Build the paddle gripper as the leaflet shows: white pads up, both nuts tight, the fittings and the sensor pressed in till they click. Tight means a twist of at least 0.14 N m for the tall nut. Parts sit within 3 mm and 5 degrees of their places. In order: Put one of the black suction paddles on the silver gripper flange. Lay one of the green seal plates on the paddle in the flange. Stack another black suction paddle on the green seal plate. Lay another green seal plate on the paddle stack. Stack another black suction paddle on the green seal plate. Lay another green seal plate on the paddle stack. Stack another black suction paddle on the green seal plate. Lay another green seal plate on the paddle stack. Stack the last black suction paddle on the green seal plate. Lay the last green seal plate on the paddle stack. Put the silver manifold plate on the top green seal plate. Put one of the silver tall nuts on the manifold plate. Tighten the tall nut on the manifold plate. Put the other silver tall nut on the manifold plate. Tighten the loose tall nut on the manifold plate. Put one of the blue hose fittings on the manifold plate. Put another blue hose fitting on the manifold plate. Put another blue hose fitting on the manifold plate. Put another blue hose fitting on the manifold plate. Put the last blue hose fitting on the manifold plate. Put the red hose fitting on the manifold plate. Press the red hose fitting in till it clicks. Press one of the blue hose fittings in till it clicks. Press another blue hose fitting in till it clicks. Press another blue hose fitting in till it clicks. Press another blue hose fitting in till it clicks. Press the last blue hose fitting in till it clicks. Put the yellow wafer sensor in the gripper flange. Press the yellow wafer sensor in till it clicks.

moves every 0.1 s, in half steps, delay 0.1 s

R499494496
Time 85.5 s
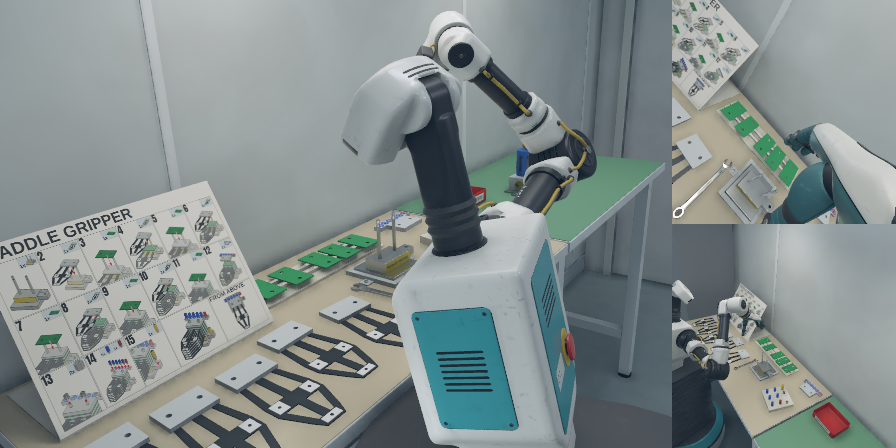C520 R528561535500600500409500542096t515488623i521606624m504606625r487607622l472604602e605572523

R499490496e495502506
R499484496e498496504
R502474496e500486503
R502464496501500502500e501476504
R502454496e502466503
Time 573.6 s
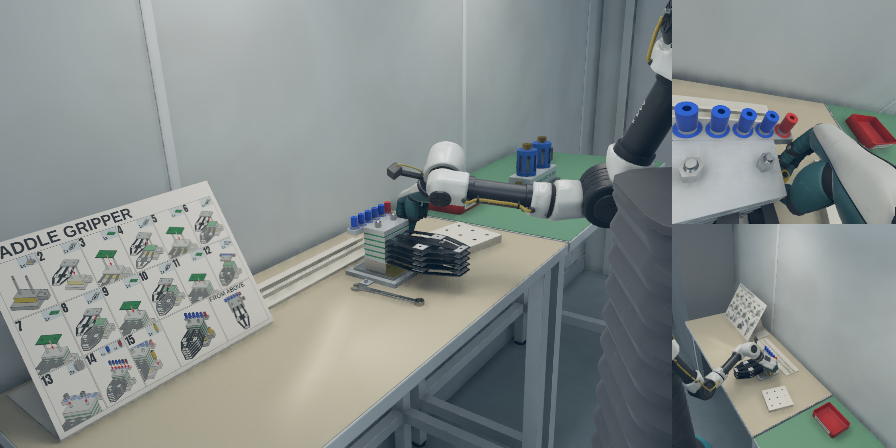C520 R533621568481598500474495596006t515535624i524552625m506559625r490543555l478542551e623588513

R503492500t500498500i500502500m500502500
R504492499t500496500i500504500m500504499
R506490501t501490500i501517500m500510499r500499502l500499501
R507488502t500489500i500520500m500511500r501496503l501497503
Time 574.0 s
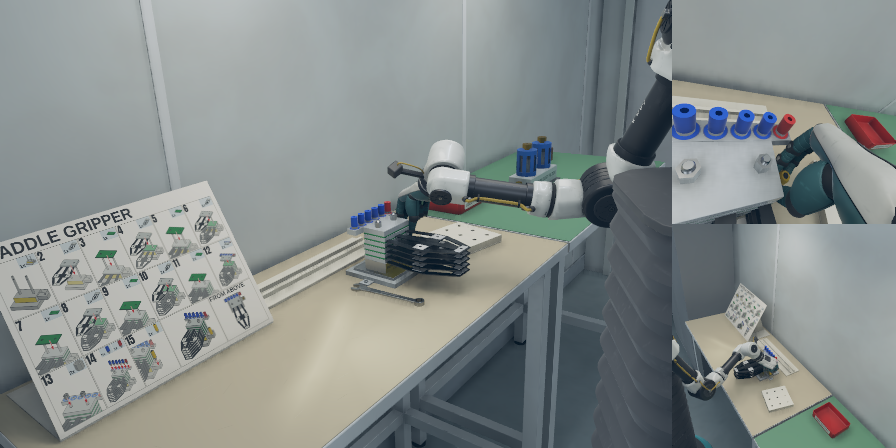C520 R534620568481598500474495596013t515531624i524556625m507562625r490543555l478542551e624588514

R509482505t500494500i499514499m500506500r500499505l501498505
R515474509i499504500r500499504
R520466513i500498500m500499500r500500507l500500502
R522462516r500499505l500501503
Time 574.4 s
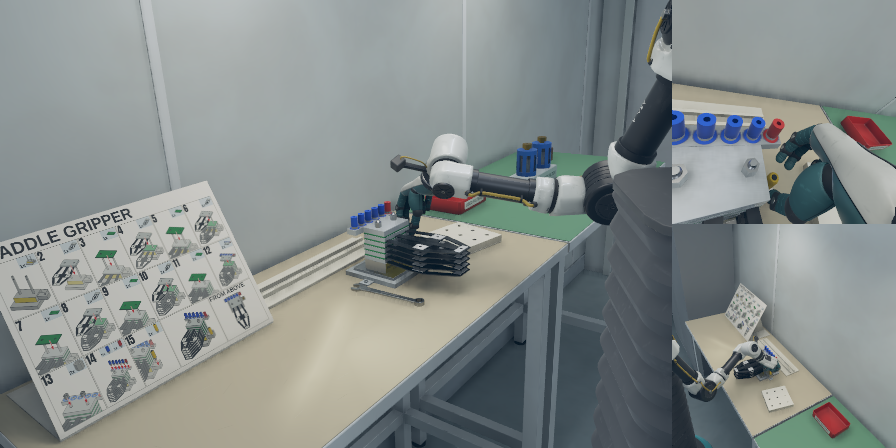C520 R536617570481598500474495596033t515523624i524572625m507570625r490541561l479539555e625587516

R517456512i500499500r500500504
R506450505501500502500l500500503
R495432494505502509500
R490414487508504517500
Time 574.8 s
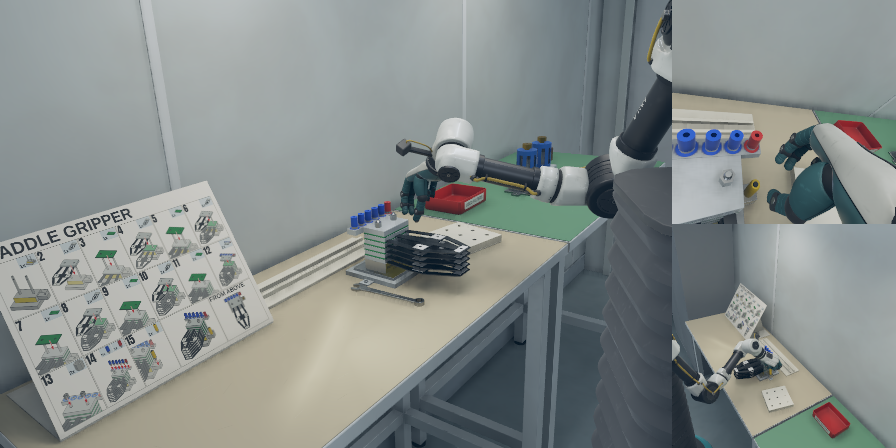C520 R538609572480598501474494596031t515524624i524570625m507570625r490541566l478540559e628586521

R488410481510506523500
R489426479508506524500
R490460480505504519500
R493494488503502510500
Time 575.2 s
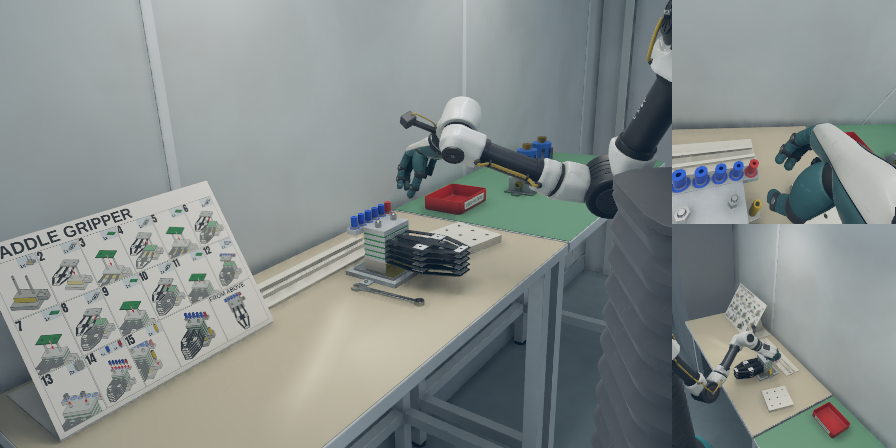C520 R536593569466594507479485597031t515524624i524570625m507570625r490541566l478539559e628586521

R498508494501502504500
hold
hold
R500496497
hold
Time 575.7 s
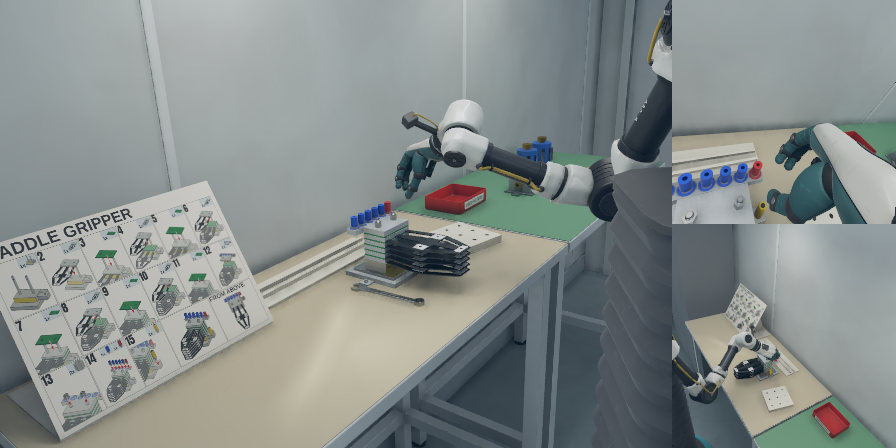C520 R535594568463593508481484597031t515524624i524570625m507570625r490541566l478539559e628587519

Rt504502501i500504501m500501500
Rt528515498i501523500m500514504r500499507l501500501
Rt548535485i502547492m500541502r499507532l500500517
Rt546553468i502557480m499560492r494547553l492522541
Rt520560457i501547474m498565475r494592533l481564537
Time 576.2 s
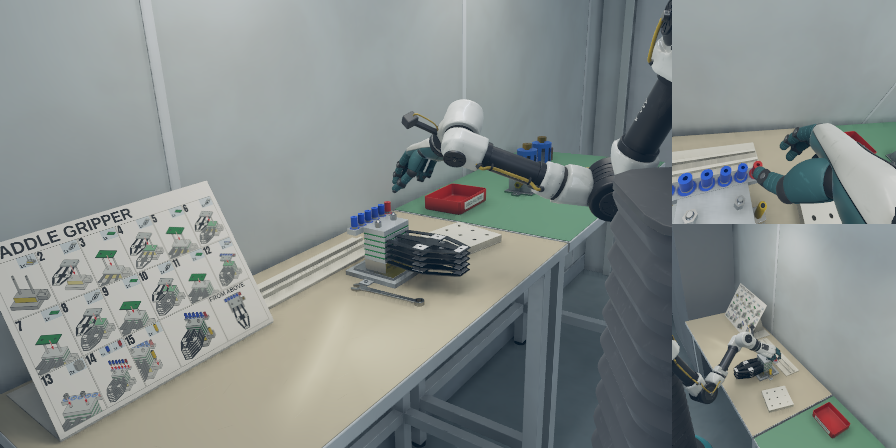C520 R535594568463593508481484597041t554545618i526605623m507598629r489541588l479538570e628587519

Rt494548463r494591501l480577511
Rt487528478i500511490l485557487
Rt492508495i499500501m499503496r499517488
Rt498493506i494477518m499478515r500494504l499505496
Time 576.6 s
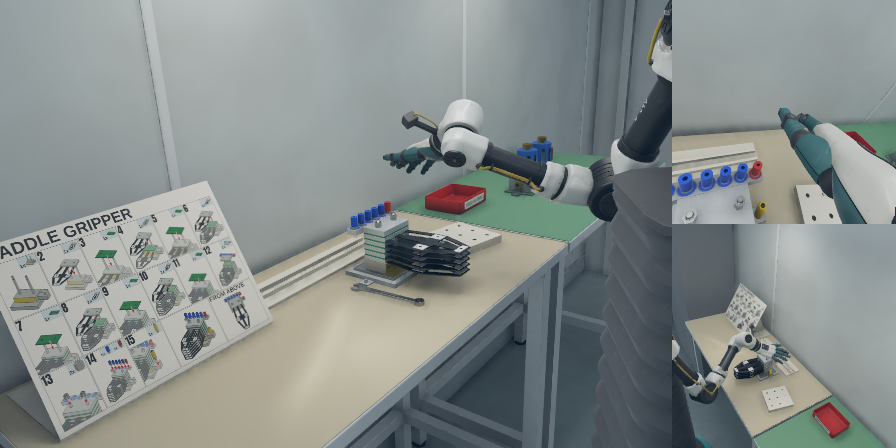C520 R535594568463593508481484597030t560602575i526642599m505651605r483638604l458616592e628587519

Rt494478513i491445529m499427518r502457517l502484509
Rt483465511i492421521m501401484r505414498l513441511
Rt470457501i497431506m502421455r506415461l519424480
Rt471463493i500459497m502466454r505449451l516443459
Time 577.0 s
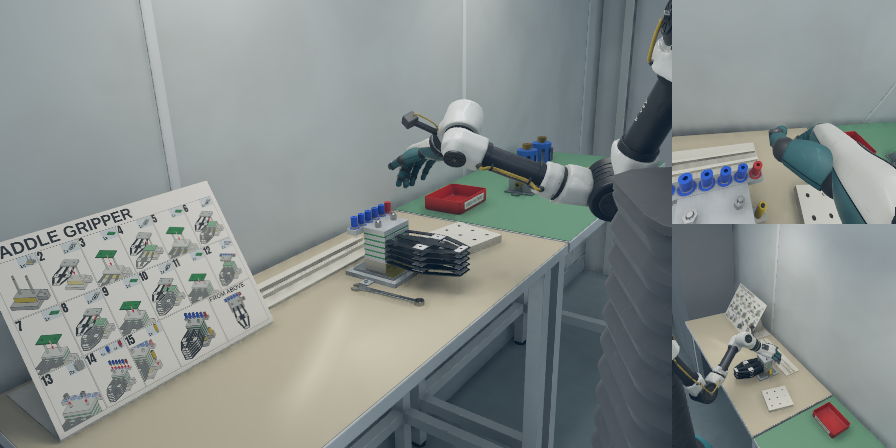C520 R535594568463593508481484597000t547576588i516575629m504560610r486570614l466578604e628587519

Rt481477493m501493478
Rt492491497i501496499l503498484
Rt496498498i500497499m500500498r500500494l501500495
R502508499t497498499i500498499r500500495
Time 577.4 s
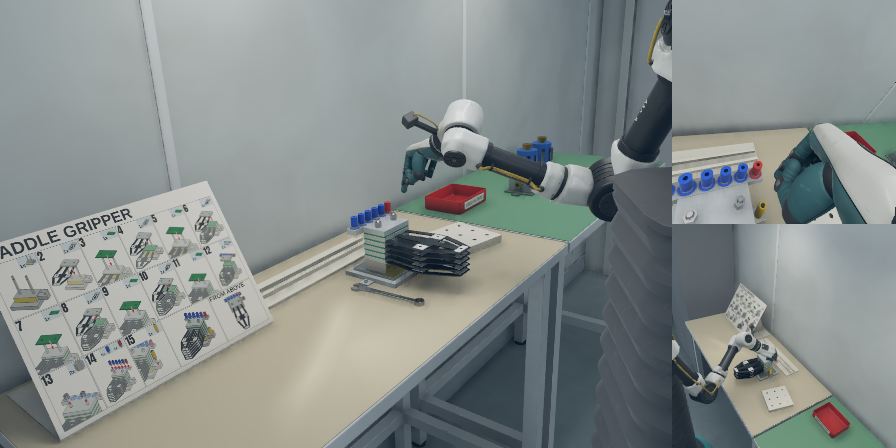C520 R535594568463593508481484597000t524546582i517550625m506543576r490540571l478538561e628587519

R504528499t498498499m500500499
R504554499
R502574499
R498574497i500502501
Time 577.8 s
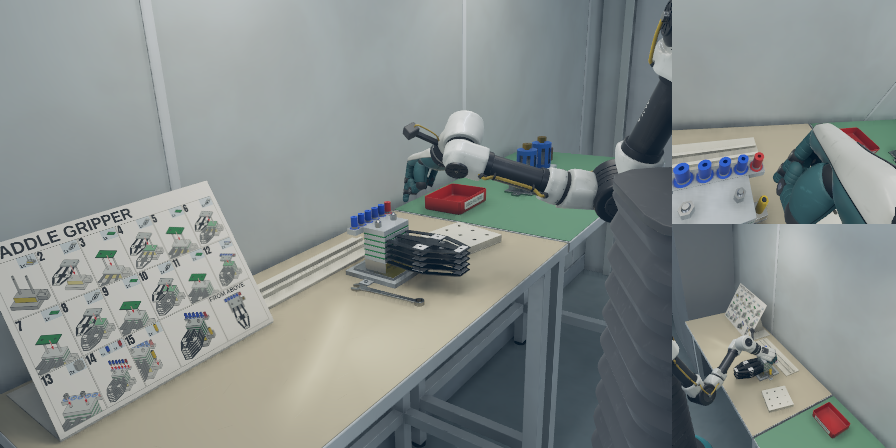C520 R535601568463593508481484597000t521544581i518546624m506544575r490540566l478538559e630588518

R496560495i500502501
R498534497
hold
R500500497
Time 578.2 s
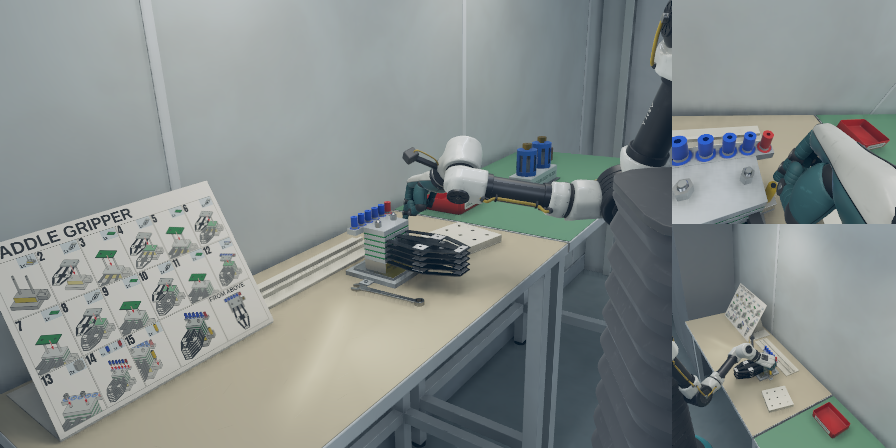C520 R535612568463593508481484597000t521544580i518548624m506543575r490540566l478538559e632589514

hold
hold
R500506497
R500516497
R500522497
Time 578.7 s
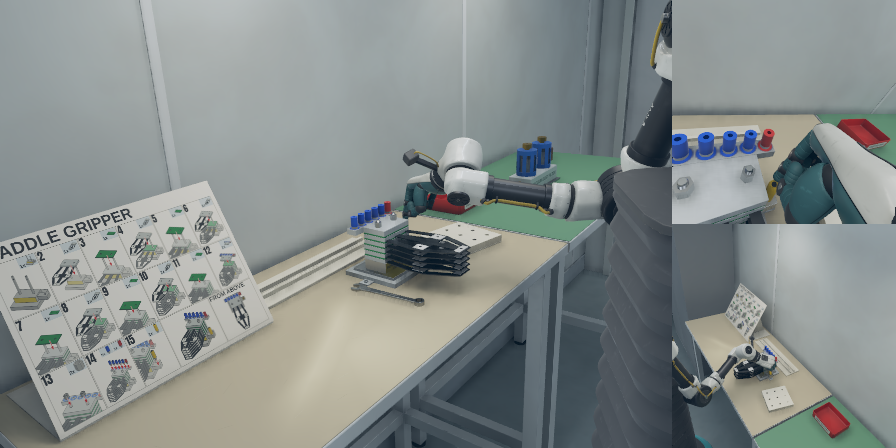C520 R535613568463593508481484597000t521544580i518548625m506543575r490540566l478538559e632589514

R500520497
R500520497
R500520497
R503522498
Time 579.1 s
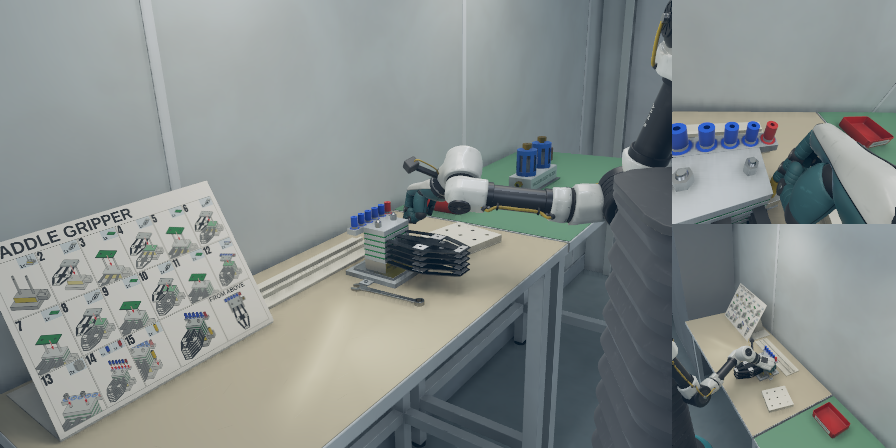C520 R535616568462592509481483597000t521544580i518547624m506543575r490540566l478538559e632590513

Ri499501500
hold
hold
hold
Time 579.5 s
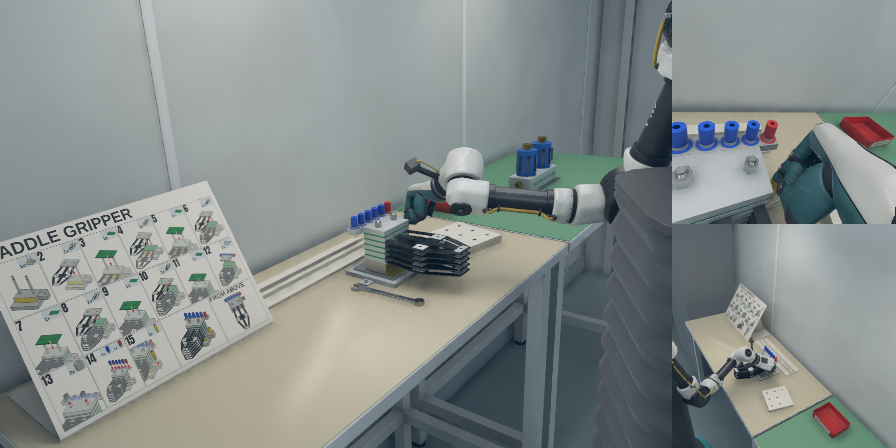C520 R535617568462592509481482597000t521544580i518546624m506543575r490540566l478538559e633590513

R502512496
R504506495
R502494496i499503501
R503478498i499503501
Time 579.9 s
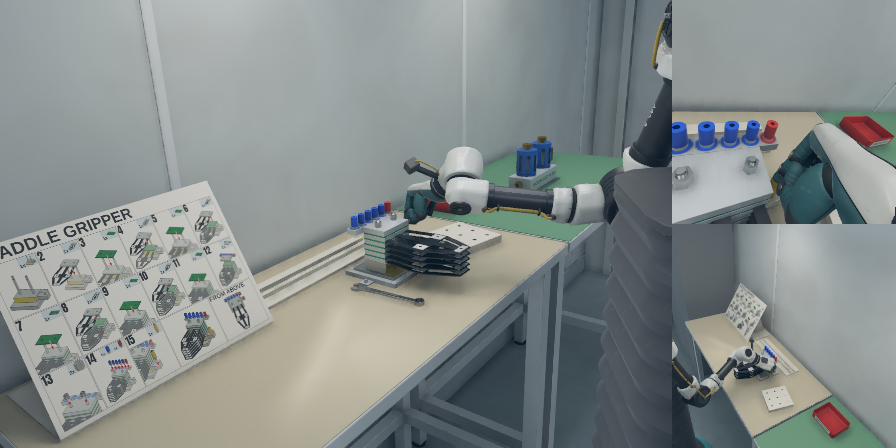C520 R535617568462592509481483597000t521544581i517547624m506543575r490540566l478538559e633590513

R506458498500500500500i499503501
R514438502i500502500
R538418506i500501500
R560400512i500499500
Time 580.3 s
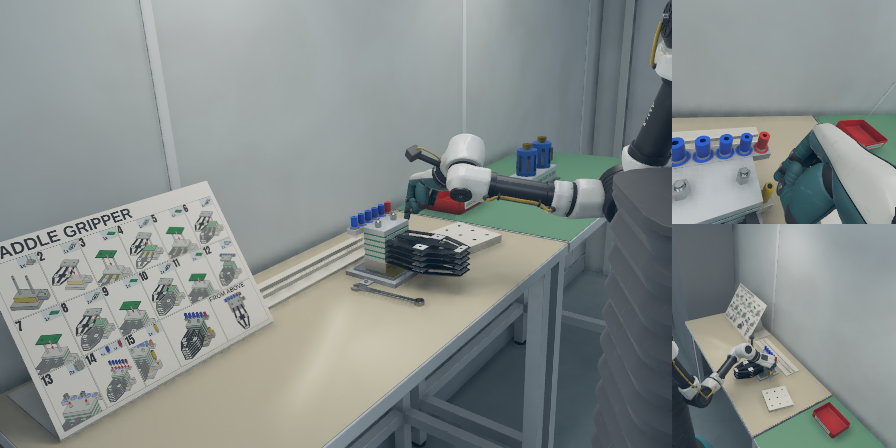C520 R537609568463592508481484597000t521544580i517547624m506543575r490540566l478538559e633589515

R571398514i500502501
R568410513i500502501
R552432508
R535452503
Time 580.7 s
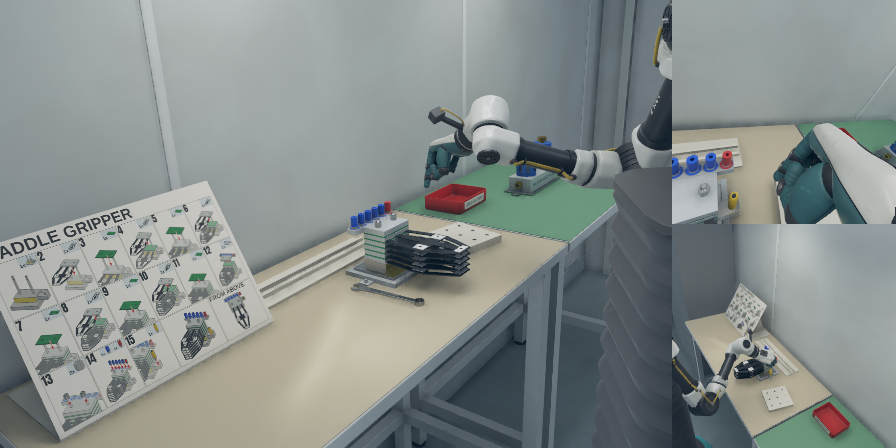C520 R550591572462592509481483597000t521544580i518548625m506543575r490540566l478538559e646582531

R514476499
hold
R498496497
hold
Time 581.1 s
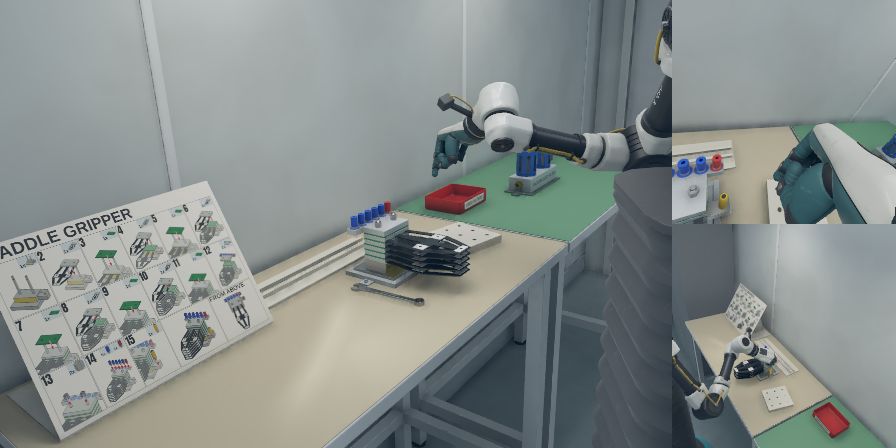C520 R553587572463592508481484597000t521544580i518548625m506543575r490540566l478538559e651575539

hold
Rt500501502i499503501
Rt499499518i498517504m500501511r500499505l500500501
Rt496481538i500532505m499510532r500501524l501497514
Rt495458540i503548499m498538546r498527550l498510539
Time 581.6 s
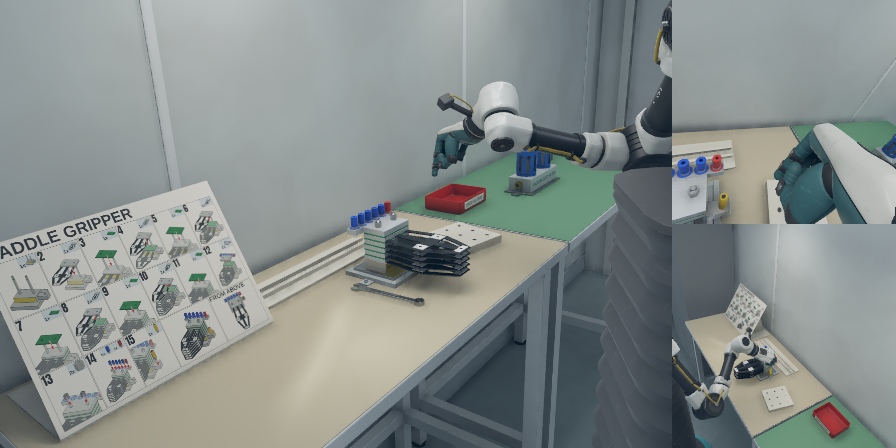C520 R553587572463592508481484597000t521545585i517553626m506543577r490540567l478538560e651575540

Rt495448524i504536498m498559537r497555549l494543546
Ri504526495m499544518r497563528l493563528
Rt499481498m500525502r500536507l496554504
Rt500493498m500511499r501517498l500525495
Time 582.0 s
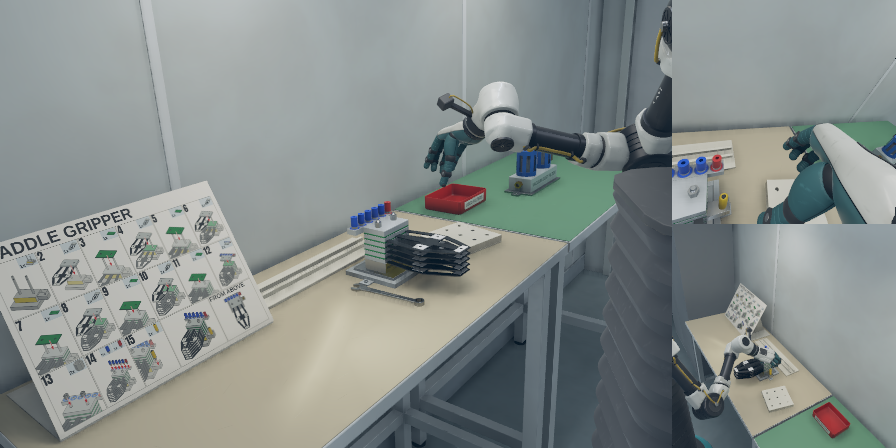C520 R553587572463592508481484597088t515494625i520600626m504595626r487588624l473576609e651575540

Rr501507498l501508496
Rl500504498
hold
Rr500501500
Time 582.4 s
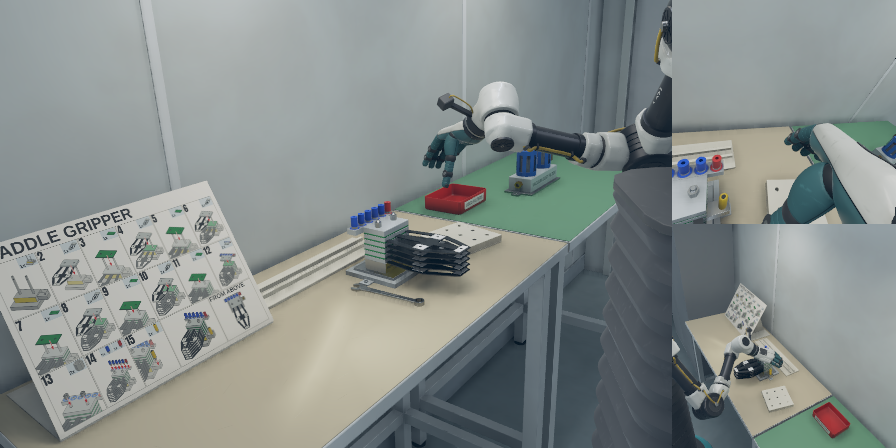C520 R553587572463592508481484597096t515488623i521606624m504606625r488606622l473601604e651575540

hold
hold
hold
hold
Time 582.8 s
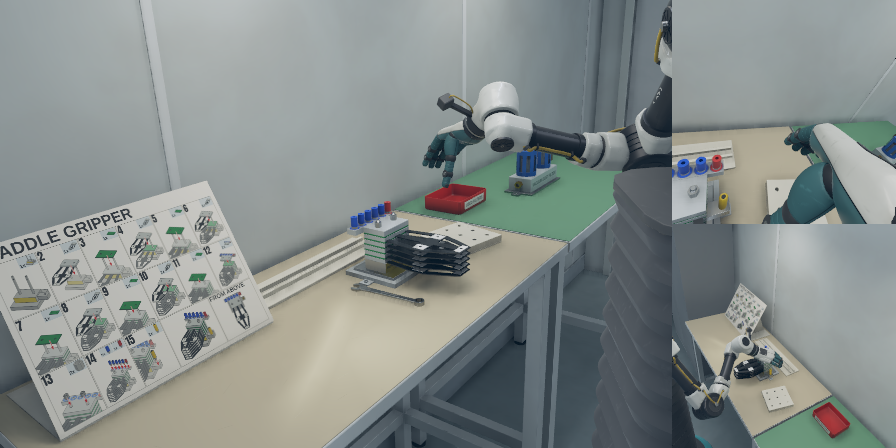C520 R553587572463592508481484597096t515488623i521606624m504606625r488607622l472604602e651575540

hold
hold
hold
hold
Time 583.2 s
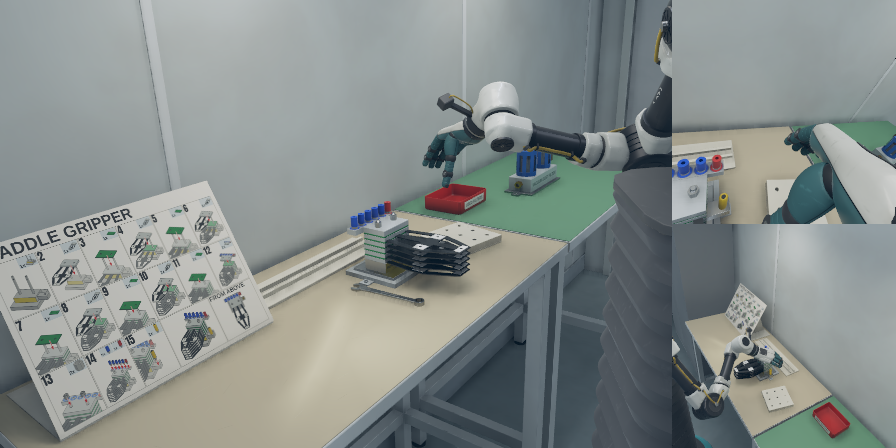C520 R553587572463592508481484597096t515488623i521606624m504606625r488607622l472604602e651575540

done
